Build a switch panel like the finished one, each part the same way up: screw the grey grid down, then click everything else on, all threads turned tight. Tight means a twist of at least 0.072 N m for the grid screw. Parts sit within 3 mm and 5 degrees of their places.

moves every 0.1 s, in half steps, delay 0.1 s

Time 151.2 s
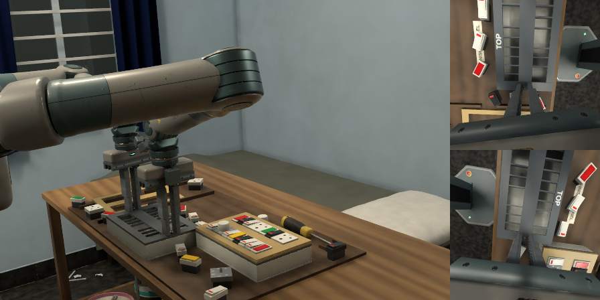C514 R457629555500600500570500572016e498530488 L426629602500600500444500417016e373544667

R497498500500350500500 L500498500501348502500
R499500498499348498500e497490508 L499498498500348500500e497516500
R499500498499348498500 L499498498500350500500
R499498498500348500500e495486510 L497498500500350500500
R497498500500350500500 L497498500500350500500
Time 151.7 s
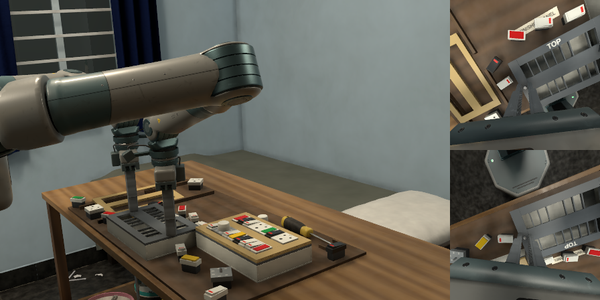C514 R457629555500600500471500596016e497527489 L426629602500600500546500411016e372548667

R499498498500350500500 L499498498500350500500e499518498
R499500498499352498500 L497500497501352502500
R499498498500366500500 L499498498501366502500
R500498500500388500500e498494504 L499498498500388500500e500512497
R500498500500426500500 L499500498500426500500
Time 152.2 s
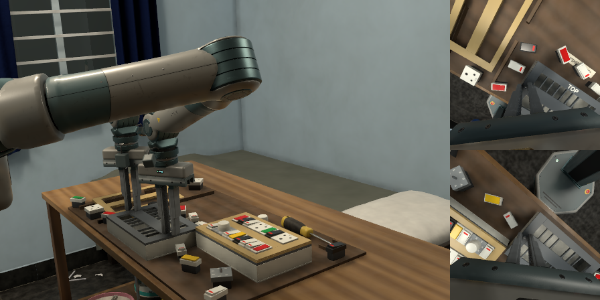C514 R457629555500600500403500526016e497525489 L426629602500600500600500492016e372551667

R499498498500460500491 L499498498500460500491
hold
R499498498
hold
hold
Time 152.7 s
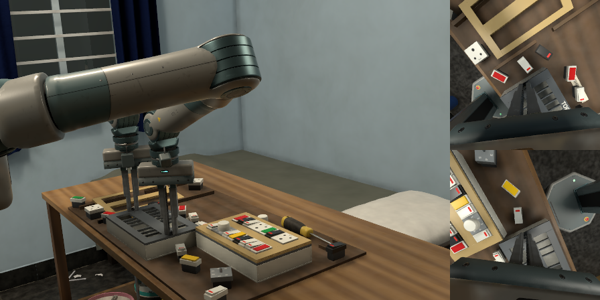C514 R457629555500600500400500501008e497525490 L426629602500600500599500516008e372551667

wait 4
L500496497
hold
hold
R499498498500530500500 L500498497500530500500
R497498500500564500500 L499498498500564500500
R497498500502602499500e502508499 L499498498500602500500
R497498500502626499500 L499496498499626498500
R497498500500640500500e502508499 L499496498499640498500e503480500
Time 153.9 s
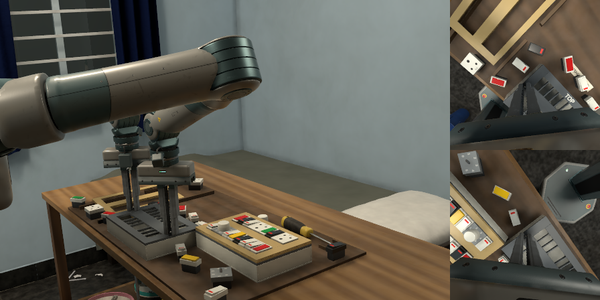C514 R457629555500600500407500538008e497526489 L426629602500600500598500479008e372550667

R497498500500648500500 L499498498499646498500
R499498498500650500500 L500496497499650498500
R499498498500650500500e502512496 L499496496500650500500e505482496
R499498498503650500500 L499496496500650500500
R497498500503650500500 L499498498499650498500e503478500
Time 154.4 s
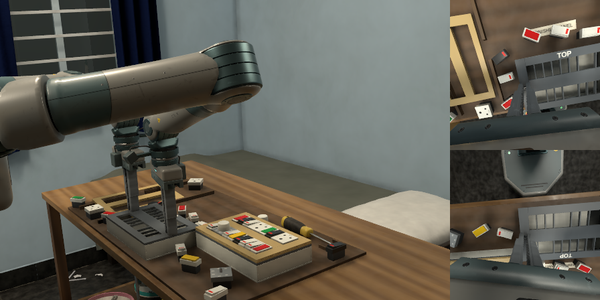C514 R457629555500600499485501599008e497528489 L426629602500600500533500405008e373546667

R497498500502650499500e502512499 L499498498499652498500
R497498500500652500500 L499498498499652498500
R497498500500652500500e501508502 L499496498500652500500
R497498500501652502500 L499498498500650500500
R497498500503650500500 L499496498499650498500
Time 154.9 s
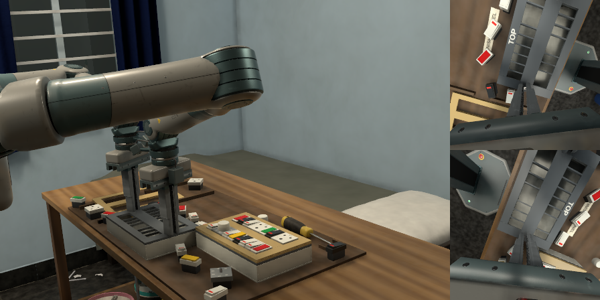C514 R457629555500600499579500561008e498530488 L426629602500600500433500426008e374542666

R497498500502650499500e502514499 L499496498499650498500
R497498500502650499500 L499496498499650498500
R497498500500650500500e502510499 L499496498500652500500e506484498
R499498498500652500500 L499498498500652500500
R499498498500652500500 L500498497500652500500
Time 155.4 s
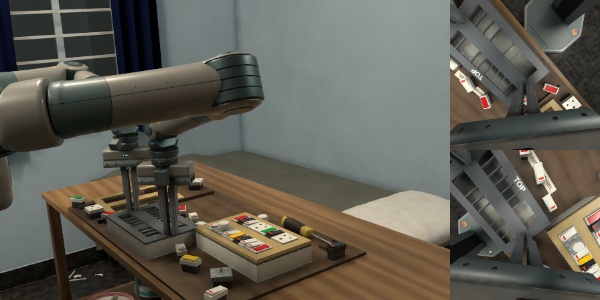C514 R457629555500600500592500461008e498533487 L426629602500600500403500522008e374540666

R499498498502652499500e502516496 L497498497500650500500e506488495
R500498500502650499500 L499496498500650500500
R498498501502650499500e502510496 L499496498500650500500e507482496
R497498500500648500500 L499496498499648498500
R497498500500634500500 L499498498499634498500
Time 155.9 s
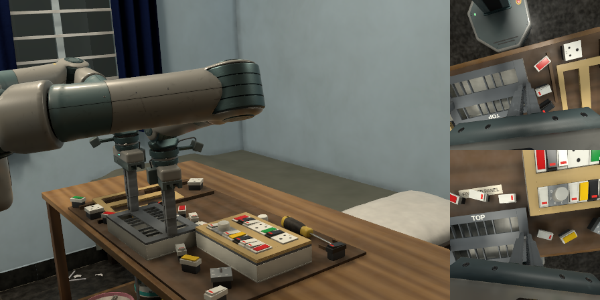C514 R457629555500600500510500401008e499536486 L426629602500600500472500596008e375537666

R497498500500612500500 L499498498499612498500
R499498498500574500500 L499496498500574500500
R499498498500540500508 L499496498500540500508
hold
hold
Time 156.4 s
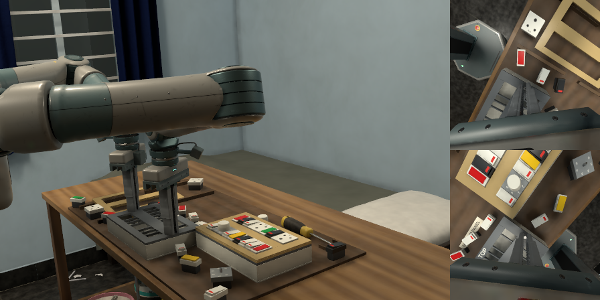C514 R457629555500600500451500413016e499538485 L426629602500600500533500594016e375536666

hold
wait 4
R496498498
Re500492503
Le505496496
hold
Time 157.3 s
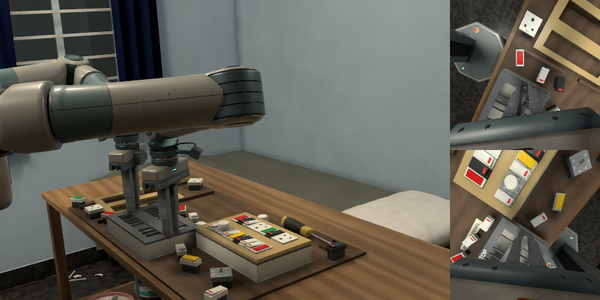C514 R457629555500600500450500413016e499537486 L426629602500600500534500594016e375536666

hold
hold
R500498500500470500500 L499498498500470500500
R500498500500436500500 L499498498500436500500
R499498498500398500500 L499500498500398500500
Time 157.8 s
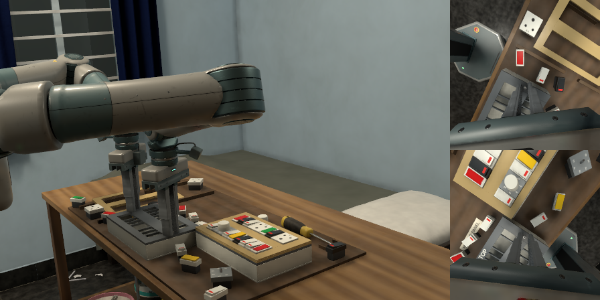C514 R457629555500600500457500410016e499537486 L426629602500600500526500596016e375536665

R499498498500374500500e500488503 L499500498500374500500e498512501
R499498498500360500500 L499498498500360500500
R499496498500352500500e500480503 L499498498500354500500
R499498498500350500500 L499498498500350500500
R497498500500350500500 L499498498500350500500
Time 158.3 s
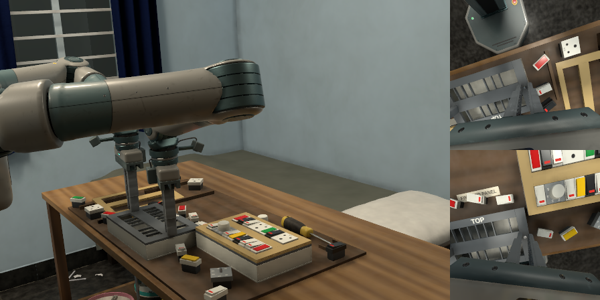C514 R457629555500600500545499410016e498534487 L426629602500600500440500580016e375538666

R497498500500350500500e498488504 L499498498500348500500e500514503
R499498498500350500500 L497498500500350500500
R499498498500350500500e498484504 L496500498500350500500
R499498498500350500500 L497498497500350500500
R497498500500348500500 L499498498500348500500e497514503
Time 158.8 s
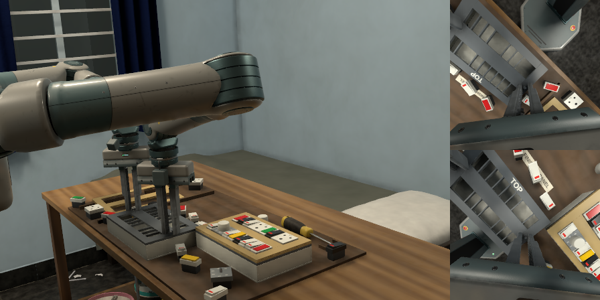C514 R457629555500600500600500495016e498531488 L426629602500600500401500487016e374541666

R499498498500348500500e498488504 L500498500500348500500
R499498498500348500500 L500498500500348500500
R499498498500350500500 L499498498500350500500
R499500498500350500500e498490504 L499500498500350500500
R499500498500350500500 L497500500500350500500
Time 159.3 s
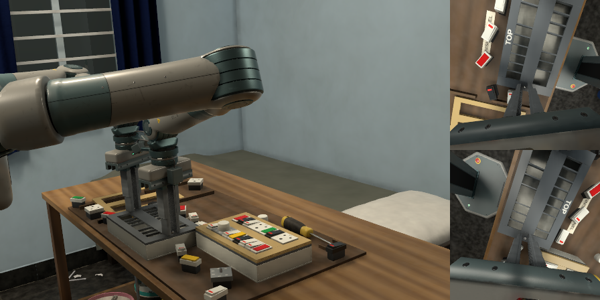C514 R457629555500600500553500585016e498529488 L426629602500600500463500407016e373545667

R499498498499350498500 L499498498500350500500e499518498
R499498498499350498500 L499498498500350500500
R497498500500350500500 L499498498500350500500e499516498
R497498500500348500500 L497500500500348500500
R499498498500348500500e495490507 L499498498500348500500e500516500
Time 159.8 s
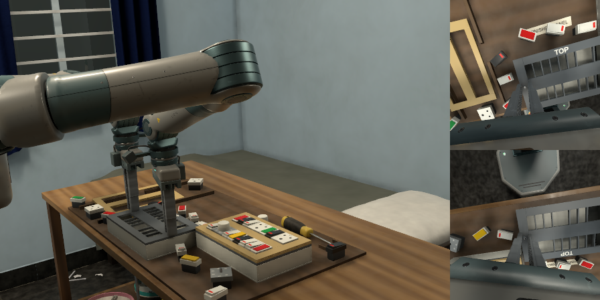C514 R457629555500600500452500588016e497527489 L426629602500600500563500422016e372548667

R499498498499352498500 L499498498501352502500
R499498498499366498500 L499498498501366502500
R499498498500388500500 L499498498500388500500
R499498498500426500500e498494504 L499498498500426500500
R499498498500462500491 L497498500500460500491
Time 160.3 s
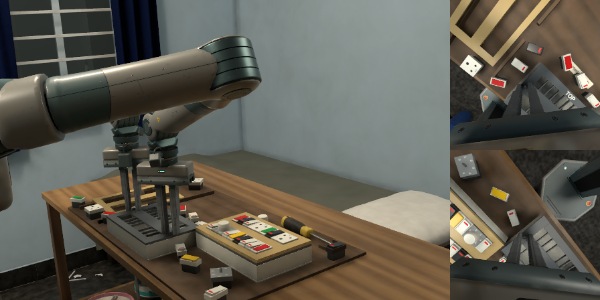C514 R457629555500600500401500512016e497525489 L426629602500600500600500506016e372552667

L499498498
R499498498500496500500 L499498498500496500500
hold
hold
R499498498500500500497
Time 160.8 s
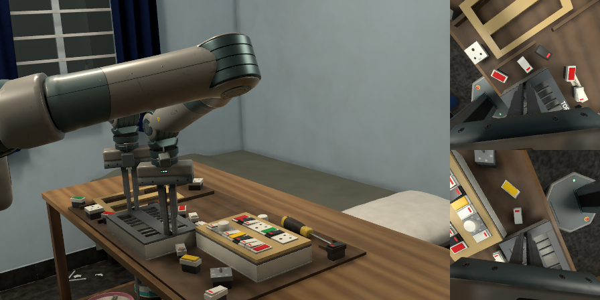C514 R457629555500600500400500501008e497524490 L426629602500600500599500516008e372552667

R499498498500500500505
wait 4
R497498500500530500500 L499498498500530500500e501490502
R497498500500564500500 L499498498500564500500
R497498500500602500500 L499498498500600500500
R497498500502626499500e503512497 L499498498500626500500
R498498501502640499500 L499498498499640498500
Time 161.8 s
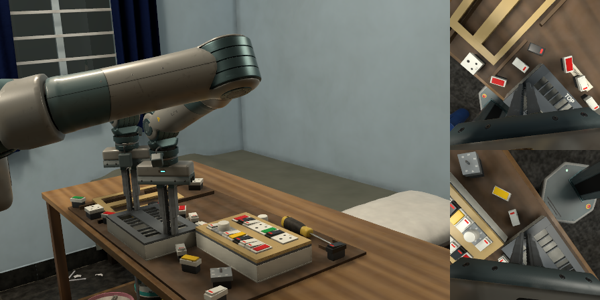C514 R457629555500600500407500538008e497526489 L426629602500600500598500480008e373550667

R498498501502646499500e503510497 L499498498499648498500e503480500
R500498500501650502500 L499498498499650498500
R497498500501650502500e502510496 L499498498500650500500
R499498498501650502500 L497498497500650500500
R497498500502650499500 L499498498500650500500e506482498
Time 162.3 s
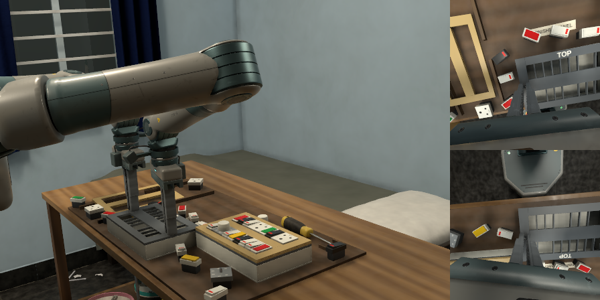C514 R457629555500600500485500599008e497528489 L426629602500600500533500405008e373546667

R497498500502650499500 L499498498499652498500
R497498500502652499500e502514499 L499498498499652498500
R497498500501652502500 L500498497499652498500
R497498500501652502500e502512496 L499498498499650498500e506484498
R497498500503650500500 L499498498500650500500
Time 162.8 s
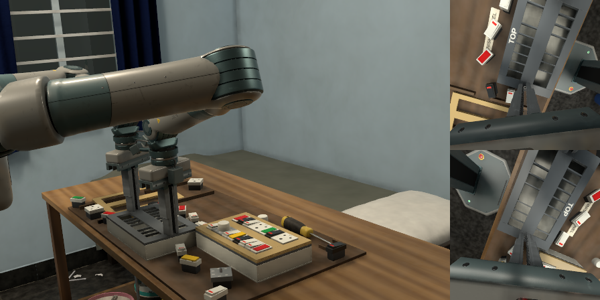C514 R457629555500600500579500561008e498530488 L426629602500600500433500426008e374543667

R497498500502650499500 L499498498500650500500
R499498498502650499500e502514496 L500498497500650500500e507484499
R499498498500650500500 L500498497499650498500
R499498498501652502500e502512493 L499498498499652498500
R497498500501652502500 L497498497499652498500
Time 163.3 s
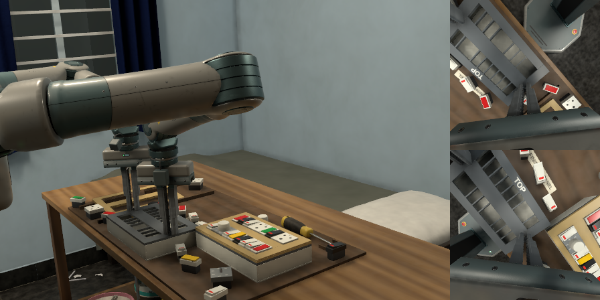C514 R457629555500600500592499461008e498533487 L426629602500600500402500522008e374540666

R497498500502652499500 L497498497500652500500e504482499
R497498500500650500500 L497498497500650500500
R497498500500650500500e500514500 L499498498500650500500
R497498500500648500500 L499498498500648500500
R497498500500634500500 L499498498500634500500e506486495
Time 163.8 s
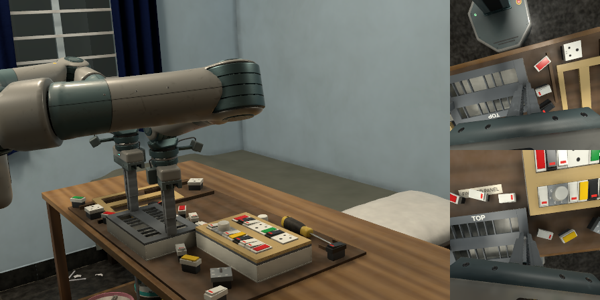C514 R457629555500600500510500401008e499536486 L426629602500600500472500596008e375537666

R500498500500612500500e502508496 L499498498499612498500
R500498500500574500500 L499498498499574498500
R498498501502540499510 L499498498499540498508
R497498500502514499508
R496498498500504500500 L499498498502504499500
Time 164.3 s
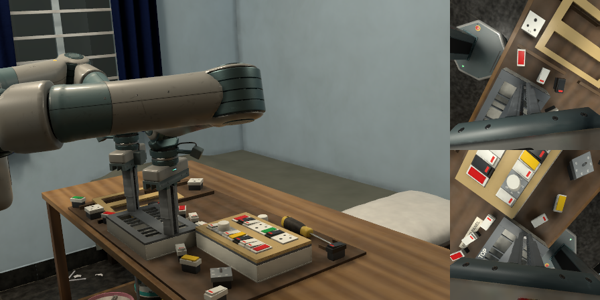C514 R457629555500600500451500413018e499537486 L426629602500600499533501594016e376534665

hold
R499498498
hold
hold
R499498498502470499500 L497498500500470500500
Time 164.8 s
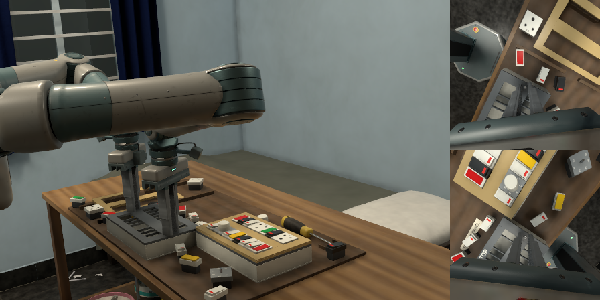C514 R457629555500600500450500413016e499537486 L426629602500600500534500594016e376534665

R499498498500436500500 L497498500500436500500
R499498498500400500500 L497498500500398500500
R499498498500374500500e498490504 L499498498500374500500
R499498498500360500500 L499498498500360500500
R499498498500352500500e498484507 L499498498500354500500e498514501
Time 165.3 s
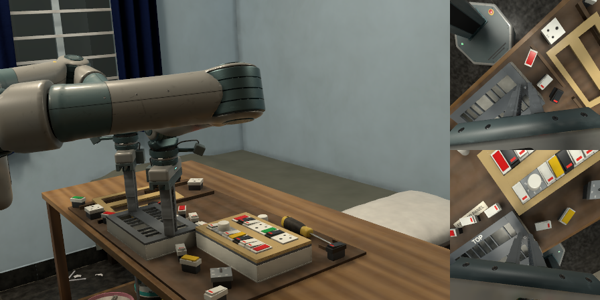C514 R457629555500600500494500400016e499536486 L426629602500600500488500599016e375536666

R499498498500350500500 L499498498498350501500
R499500498500350500500e498486507 L499500498498350501500
R497500500500350500500 L499500498500348500500
R499498498500350500500e497486508 L500498500500350500500e498514501
R499498498500348500500 L499498498500350500500
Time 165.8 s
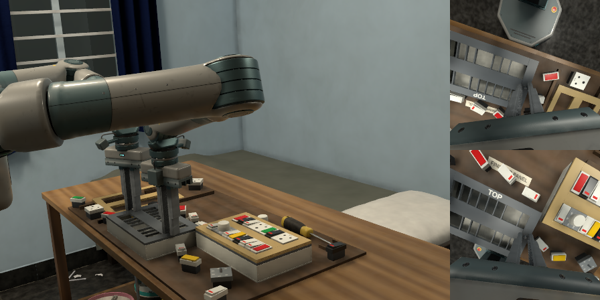C514 R457629555500600500589500454016e498532487 L426629602500600500404500529016e374540666

R499498498500348500500e498486504 L499498498500350500500
R497498500500350500500 L499498498500348500500
R499498498500350500500 L499498498500348500500e497512503
R499498498500350500500e498488504 L497498500500348500500
R499498498500348500500 L499498498500350500500
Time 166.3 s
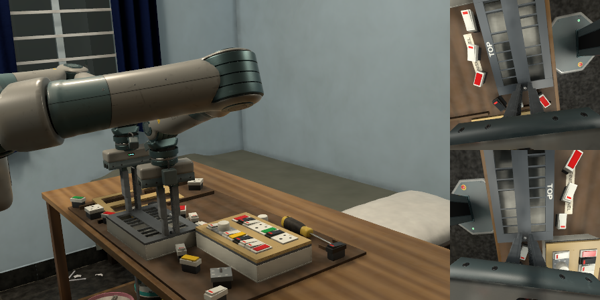C514 R457629555500600500583500555016e498530488 L426629602500600500428500430016e374543667

R499498498500348500500 L499498498500350500500
R499500498500350500500e497490508 L499500498500350500500
R499500498500350500500 L498500501501350502500
R499498498500350500500 L499498498500350500500
R497498500500350500500e498490507 L499498498500350500500e498518501
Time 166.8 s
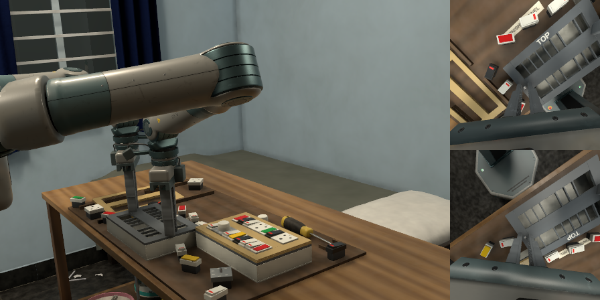C514 R457629555500600500492500600016e497528488 L426629602500600500526500403016e373547667

R497498500500350500500 L499498498500348500500
R497498500499348498500 L499498498500348500500
R499498498499352498500e497490508 L497500500501352502500e499518498
R499498498499366498500 L497498500501366502500
R499498498500388500500 L499498498500388500500
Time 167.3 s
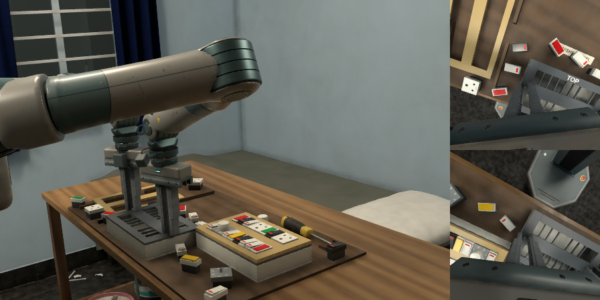C514 R457629555500600500414500551016e497526489 L426629602500600500594500465016e372550667

R499498498500426500500 L499498498500426500500
R499498498500460500491 L499500498500460500491
hold
L499498498500496500500
hold
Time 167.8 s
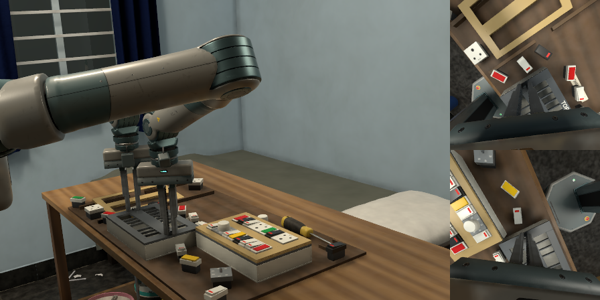C514 R457629555500600500400500501008e497525490 L426629602500600500599500517016e372552667

hold
hold
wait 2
R500498500500530500500e502498499 L499498498500530500500
R500498500500564500500 L499498498500564500500
R500498500500602500500 L499498498500600500500e506486498
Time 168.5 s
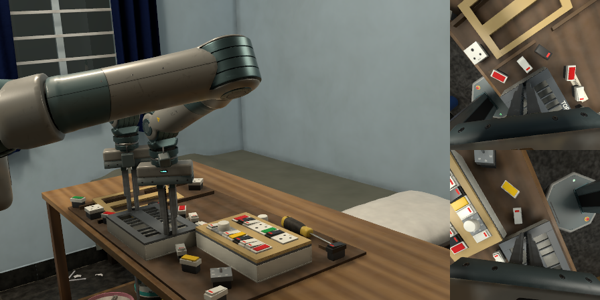C514 R457629555500600500400500509008e497525490 L426629602500600500600500509008e372551667

R499498498502626499500 L499498498500626500500
R499498498502640499500e502510496 L499498498500640500500e504480499
R497498500502648499500 L499498498499648498500
R497498500501650502500e502510496 L499498498499650498500
R497498500501650502500 L499498498499650498500
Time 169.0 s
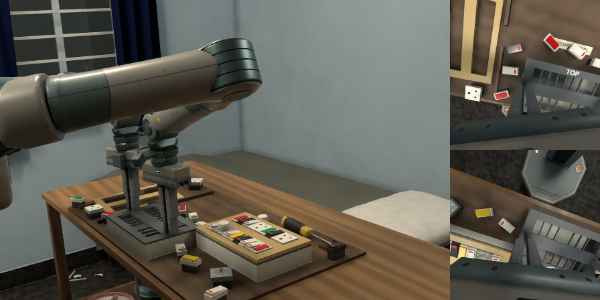C514 R457629555501600500446501584008e497527489 L426629602500600500569500427008e373548667

R497498500501650502500 L499498498499650498500e504478499
R497498500500650500500 L499498498499650498500
R497498500500652500500e502512499 L500498497500652497500
R499498498502652499500 L500498497500652497500
R497498500502652499500 L500498497499652498500
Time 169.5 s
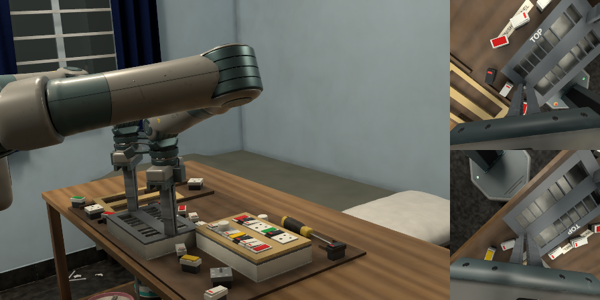C514 R457629555500600499547500588008e498529488 L426629602500600500470500405008e373544667

R497498500503650500500e503512492 L499498498500650500500e507486499
R497498500503650500500 L499498498500650500500
R497498500503650500500 L499496496500650500500
R497498500500650500500e503514495 L499496496499652498500e507482499
R497498500500650500500 L499496496499652498500
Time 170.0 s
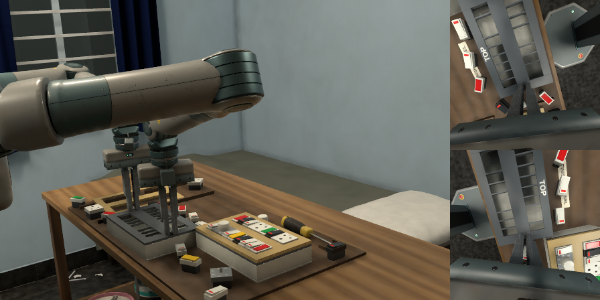C514 R457629555501600500600499502008e498532487 L426629602500600500402500480008e374541666

R497498500501650502500e500514497 L499496498499652498500
R497498500503652500500 L499498498500650500500
R497498500502652499500e502512496 L499498498500650500500e506486498
R499498498502652499500 L500496497500650500500
R499498498500650500500e500514500 L499496498500650500500
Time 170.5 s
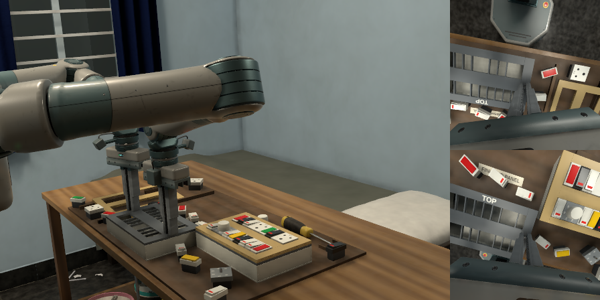C514 R457629555500600500550500414008e498534486 L426629602500600500435500576008e375538666

R497498500500648500500 L499498498499648498500e503484497
R497498500500634500500 L499498498499634498500
R497498500500612500500 L499496498499612498500
R499498498500574500500 L499496498500574500500
R499496498500540500508 L499496498500540500508
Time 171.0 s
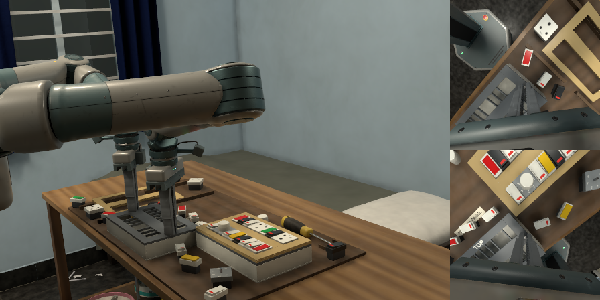C514 R457629555500600500460500408008e499537486 L426629602500600500523501597008e375535665

hold
R499498498
hold
hold
hold
hold
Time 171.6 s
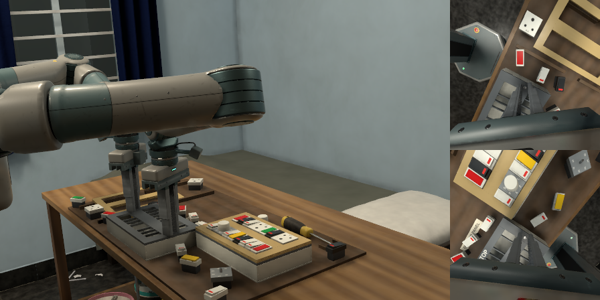C514 R457629555500600500450500413016e499537486 L426629602500600500534501594016e376535665

R497498500500470500500 L499498498500470500500
R497498500500436500500e500492503 L499498498500436500500
R499498498500398500500 L499500498500398500500
R499498498500374500500e498486504 L497500500500374500500e500510500
R499498498500358500500 L497498500501360502500
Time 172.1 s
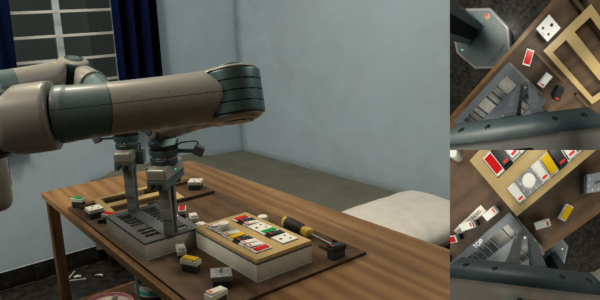C514 R457629555500600500494500400016e499536486 L426629602500600499488501599016e375537666

R499498498500352500500e498484507 L499498498501354502500
R499498498500350500500 L499498498500350500500
R498498501500350500500e498484507 L499498498500350500500
R498498501500350500500 L499498498500348500500
R499498498500350500500e498486504 L499498498500350500500e498514501
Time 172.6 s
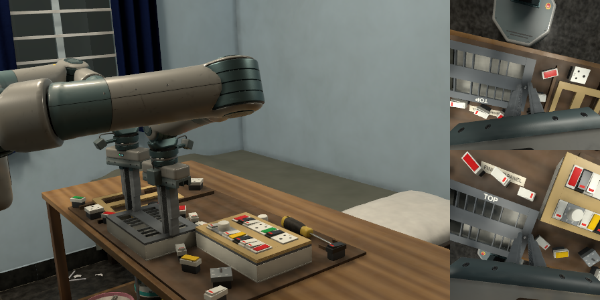C514 R457629555500600500584499445016e498533487 L426629602500600500408500539016e374540666

R499498498500350500500 L499498498500350500500
R499498498500350500500 L499500498500350500500
R499498498500348500500e498488504 L499500498500348500500
R499498498500348500500 L499498498500348500500
R499498498500350500500 L497498500501348502500e498514501
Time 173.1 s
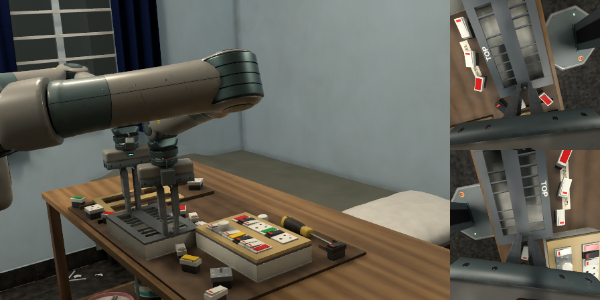C514 R457629555501600500588499547016e498530488 L426629602500600500421500438016e374543667

R499498498500350500500 L499498498500350500500
R497498500500350500500e497488508 L499498498500350500500
R497498500500348500500 L499498498500350500500
R499498498499348498500 L497498500500350500500e497516500
R499498498499350498500 L497498500500350500500
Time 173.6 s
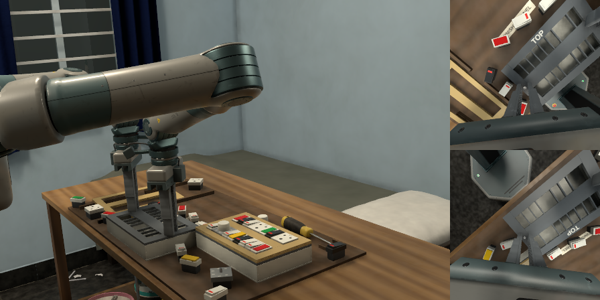C514 R457629555500600500502500600016e498528488 L426629602500600499515499401016e373546667

R499498498499350498500e497488508 L499498498501348502500e500512500
R499500498500350500500 L499500498501348502500
R499498498500350500500 L499498498500350500500
R499498498500352500500e497490505 L499498498500352500500
R499498498499366498500 L499498498500366500500
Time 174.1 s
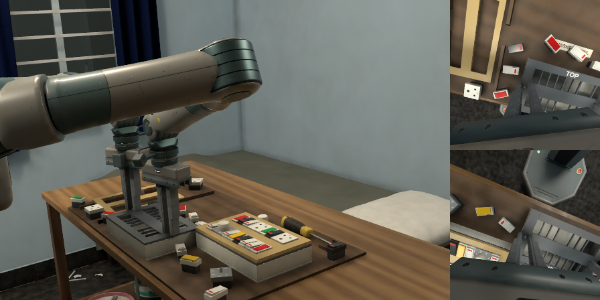C514 R457629555500600501414500551016e497526489 L426629602500600500594500465016e372550667

R497498500499388498500 L499498498500388500500e500514497
R497498500500426500500 L499500498500426500500
R499498498500460500491 L499498498500460500491
hold
L499498498
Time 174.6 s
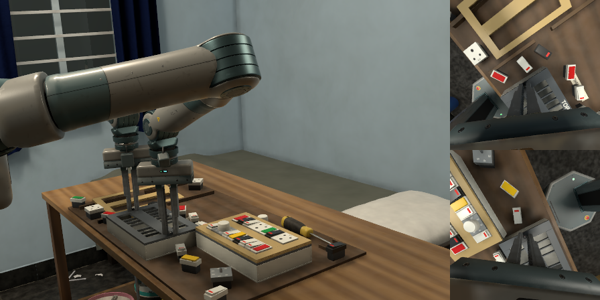C514 R457629555500600500400500502008e497524490 L426629602500600500599500516008e372552667

hold
L499498498500502500497
L499498498500502500505
hold
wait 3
R499500498500530500500 L499498498500530500500
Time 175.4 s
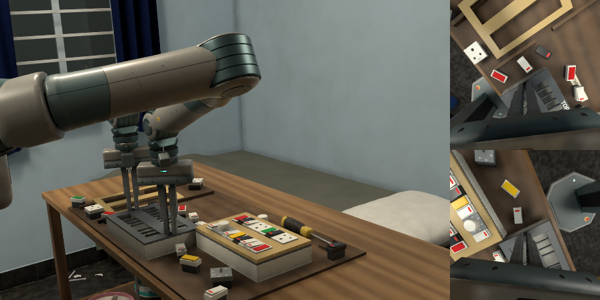C514 R457629555500600500400500501008e497524490 L426629602500600500599500516008e372552667

R499500498500564500500 L499498498500562500500
R499500498500602500500e502508499 L499498498500600500500e506484500
R499500498500626500500 L500498500500624500500
R499500498500640500500 L500498500502640499500
R499500498500648500500e503512497 L499498498502648499500e506482500
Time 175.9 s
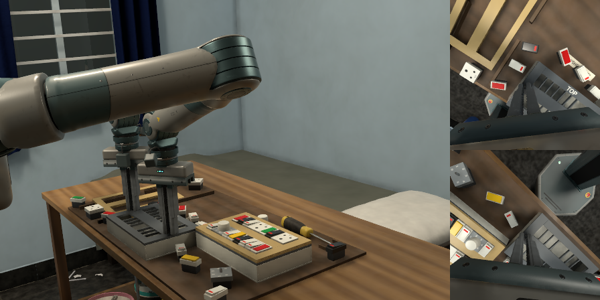C514 R457629555500600500416500555008e497526489 L426629602500600500592500461008e372549667

R499500498500650500500 L499498498502650499500
R497500500500650500500 L499498498500650500500
R497500500501650502500e502512496 L499498498500650500500e504482499
R497500500503650500500 L499498498500650500500
R497500500503650500500 L499498498499652498500
